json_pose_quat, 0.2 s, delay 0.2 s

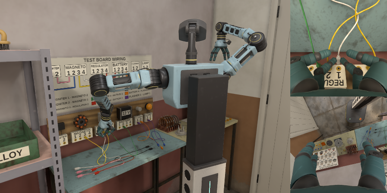R 266 -392 625, 0 0 -100, 0 100 0, 112, tips 19 -66 131, 19 66 131, -19 66 131, -19 -66 131. L 390 446 123, 26 8 -96, -28 96 0, 29, tips 19 23 109, 19 -23 109, -19 -12 132, -19 11 132. Base. Camera -946 686 692, 90 -37 -22, -38 -93 -1
{"right": {"position": [0.266, -0.392, 0.625], "rotation": [0.001, 0.000, -1.000, -0.001], "gripper": 0.112, "thumb": [0.019, -0.066, 0.131], "index": [0.019, 0.066, 0.131], "middle": [-0.019, 0.066, 0.131], "ring": [-0.019, -0.066, 0.131]}, "left": {"position": [0.390, 0.446, 0.123], "rotation": [0.136, -0.138, 0.981, 0.020], "gripper": 0.029, "thumb": [0.019, 0.023, 0.109], "index": [0.019, -0.023, 0.109], "middle": [-0.019, -0.012, 0.132], "ring": [-0.019, 0.011, 0.132]}, "base": [0.000, 0.000, 0.000]}

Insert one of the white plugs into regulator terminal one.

{"left": {"position": [0.395, 0.447, 0.123], "rotation": [0.134, -0.143, 0.980, 0.016], "gripper": 0.030, "index": [0.019, -0.024, 0.109], "middle": [-0.019, 0.006, 0.125], "ring": [-0.019, -0.006, 0.125]}}
